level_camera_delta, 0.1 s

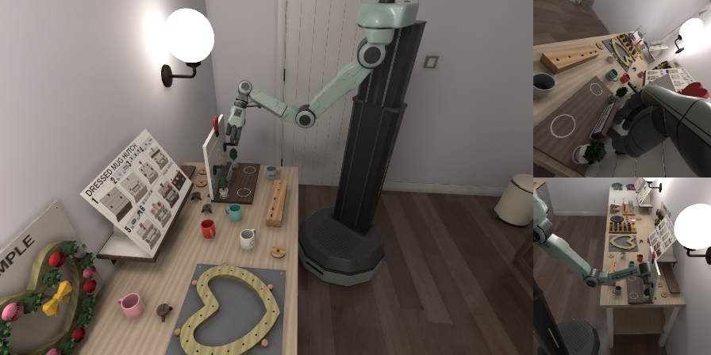R -167 697 1320, -25 97 1, -12 -2 -99, 22, tips 19 36 149, 31 77 150, 8 76 150, -13 48 78. Base. Camera 896, 0 58 81, 100 1 0

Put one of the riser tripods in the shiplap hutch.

R500493500500500500499t500500500i500500500m500500500r500500501 B500500500
